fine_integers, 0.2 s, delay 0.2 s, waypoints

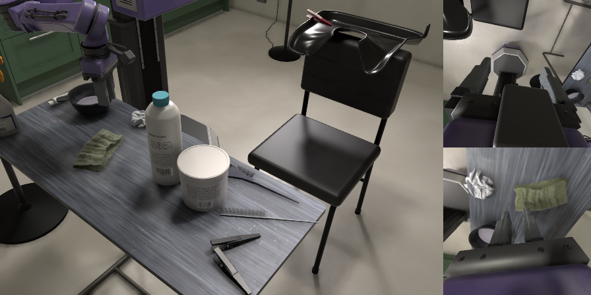R 371 -530 874, -1 0 -100, 43 -90 -1, 24. L 529 -17 1045, 0 0 -100, 0 -100 0, 94. Camera 1165 -1053 1430, -48 61 -62, 78 62 1
37136,-53043,87370,-30600,-6922,74,2438,52949,-1727,104539,-31412,16,-1,9400

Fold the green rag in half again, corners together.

37347,-54114,86806,-30595,-6924,75,4038,52952,-1725,104535,-31416,15,-6,9400
